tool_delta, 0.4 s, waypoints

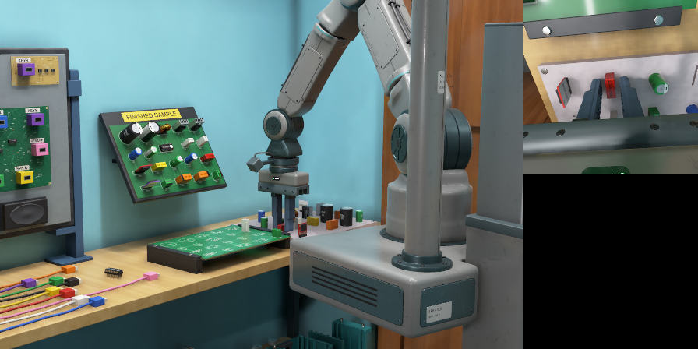R 49 389 1789, 1 100 0, -75 1 67, 22. Base. Camera 407, 0 15 99, 100 0 0

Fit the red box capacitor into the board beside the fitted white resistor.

R500500500500500500478 B500500500
